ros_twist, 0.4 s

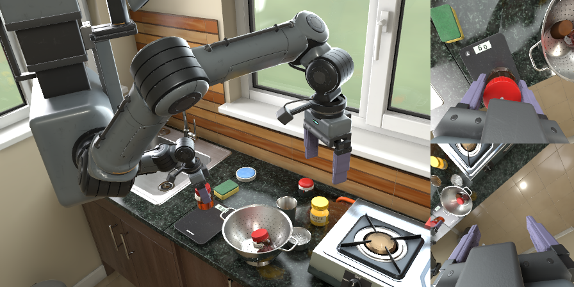R 473 -402 597, 0 0 -100, 0 -100 0, 94. L 341 155 169, 22 -4 -97, -13 -99 1, 64. Camera 64 -1001 1092, 24 82 -51, 94 -34 -10

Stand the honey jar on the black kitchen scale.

right_twist: {linear: {x: 0.000, y: 0.000, z: 0.000}, angular: {x: 0.00, y: 0.00, z: 0.00}}
right_gripper: {position: 0.094}
left_twist: {linear: {x: -0.013, y: 0.036, z: -0.154}, angular: {x: 0.02, y: 0.03, z: 0.13}}
left_gripper: {position: 0.054}
